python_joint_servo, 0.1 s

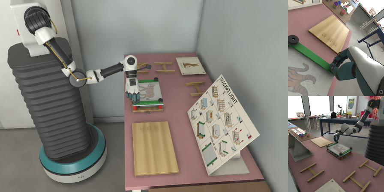R joints 18 21 84 -19 -108 94, 413 -480 78, 0 -1 -100, -28 -96 1, 0, tips 28 49 118, 23 61 124, 6 64 125, -10 40 59, -22 41 53. Torso joints 446. Base. Camera 51 -1410 906, 32 71 -62, 91 -40 1
arm.servo_j([0.312, 0.359, 1.460, -0.328, -1.878, 1.635])
arm.gripper.move(0.000)
arm.move_thumb(0.028, 0.049, 0.118)
arm.move_index(0.023, 0.061, 0.124)
arm.move_middle(0.006, 0.064, 0.125)
arm.move_ring(-0.010, 0.040, 0.059)
arm.move_little(-0.022, 0.041, 0.053)
torso.move(0.446)
base.move(0.000, 0.000, 0.000)

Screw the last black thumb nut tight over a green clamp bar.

arm.servo_j([0.305, 0.357, 1.469, -0.323, -1.886, 1.631])
arm.gripper.move(0.033)
arm.move_thumb(0.015, 0.019, 0.124)
arm.move_index(0.023, 0.069, 0.125)
arm.move_middle(0.006, 0.069, 0.125)
arm.move_ring(-0.010, 0.041, 0.065)
arm.move_little(-0.022, 0.039, 0.056)
